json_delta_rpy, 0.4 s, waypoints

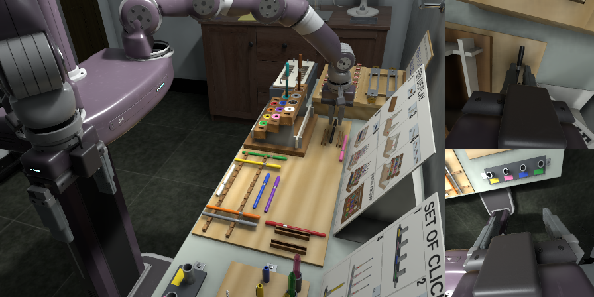R 251 -341 1095, 0 0 -100, 0 -100 0, 94. L 546 445 843, 0 14 -99, 100 -1 0, 18. Base. Camera 612 -634 1459, -33 76 -56, 93 35 -8

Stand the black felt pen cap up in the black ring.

{"right": {"position": {"x": -0.1, "y": -0.1, "z": -0.1}}, "left": {"position": {"x": -1.5, "y": 2.2, "z": -22.9}, "rotation": {"roll": 0.5, "pitch": 0.1, "yaw": -0.6}}, "base": {"forward": 0.0, "left": -0.1, "turn_left": 0.0}}
